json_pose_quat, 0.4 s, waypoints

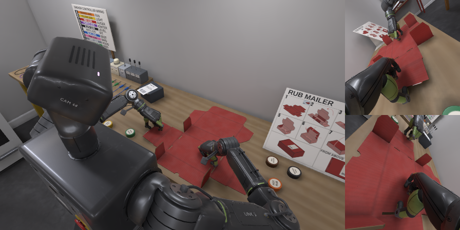R 471 -76 -1, 9 -3 -100, 36 93 1, 27, tips 16 17 106, 16 75 107, 6 43 74, -10 40 66, -21 39 59. L 479 249 15, 3 -15 -99, -16 98 -15, 29, tips 16 -16 107, 16 -76 107, 6 -43 74, -10 -40 66, -21 -39 59. Base. Camera -102 -349 797, 60 49 -64, 59 -80 -6
{"right": {"position": [0.471, -0.076, -0.001], "rotation": [0.048, 0.181, 0.982, -0.004], "gripper": 0.027, "thumb": [0.016, 0.017, 0.106], "index": [0.016, 0.075, 0.107], "middle": [0.006, 0.043, 0.074], "ring": [-0.010, 0.040, 0.066], "little": [-0.021, 0.039, 0.059]}, "left": {"position": [0.479, 0.249, 0.015], "rotation": [0.009, -0.081, 0.994, -0.076], "gripper": 0.029, "thumb": [0.016, -0.016, 0.107], "index": [0.016, -0.076, 0.107], "middle": [0.006, -0.043, 0.074], "ring": [-0.010, -0.040, 0.066], "little": [-0.021, -0.039, 0.059]}, "base": [0.000, 0.000, 0.000]}

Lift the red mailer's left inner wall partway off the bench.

{"right": {"position": [0.470, -0.076, -0.010], "rotation": [0.045, 0.181, 0.982, -0.009], "gripper": 0.032, "index": [0.014, 0.085, 0.111], "middle": [0.007, 0.043, 0.074], "ring": [-0.010, 0.040, 0.065], "little": [-0.021, 0.039, 0.060]}, "left": {"position": [0.479, 0.227, 0.053], "rotation": [0.014, -0.081, 0.984, -0.156], "gripper": 0.026, "thumb": [0.018, -0.019, 0.105], "index": [0.016, -0.077, 0.107], "ring": [-0.010, -0.040, 0.065], "little": [-0.021, -0.039, 0.060]}}
